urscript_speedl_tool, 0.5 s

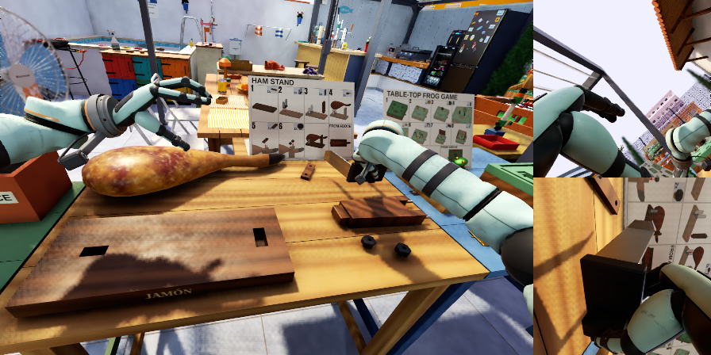R 330 314 559, 65 73 20, -33 4 94, 31, tips 14 16 105, 16 60 105, 5 60 105. L -108 136 359, 89 43 17, -42 90 -7, 79, tips 13 7 104, 18 -83 106, 4 -86 105. Base. Head -15 13. Camera 402, 5 54 84, 100 -9 0

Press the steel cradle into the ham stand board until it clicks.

speedl(in_tool([0.104, -0.048, -0.182, -0.76, 0.15, -0.44]), a=5) # right
rq_move(203) # right
set_thumb([0.000, 0.000, 0.000]) # right
set_index([0.000, 0.000, 0.000]) # right
set_middle([0.000, 0.000, 0.000]) # right
speedl(in_tool([0.000, 0.000, 0.000, 0.00, 0.00, 0.00]), a=5) # left
rq_move(5) # left
set_thumb([0.000, 0.000, 0.000]) # left
set_index([0.000, 0.000, 0.000]) # left
set_middle([0.000, 0.000, 0.000]) # left
set_base([0.000, 0.000, 0.000])
set_head([0.00, 0.00])
